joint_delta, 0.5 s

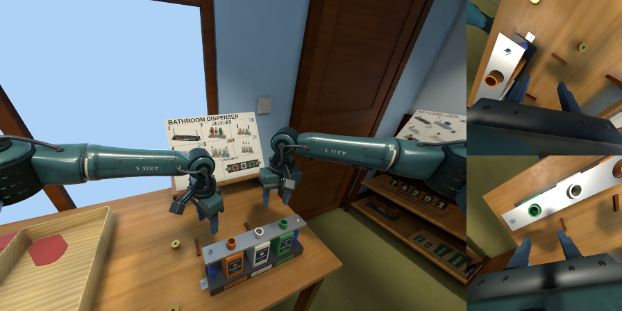R joints 101 41 -98 98 -83 88 -127, 477 -183 189, 1 -1 -100, -6 100 -1, 55. L joints 103 18 -107 94 -78 76 19, 452 32 150, 0 -2 -100, 80 60 -1, 56. Torso joints 388. Base. Camera 120 -10 546, 88 -9 -46, -11 -99 0

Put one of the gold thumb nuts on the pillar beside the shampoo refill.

R511375526577527495645500 L447622427490443430511500 T501 B500500500
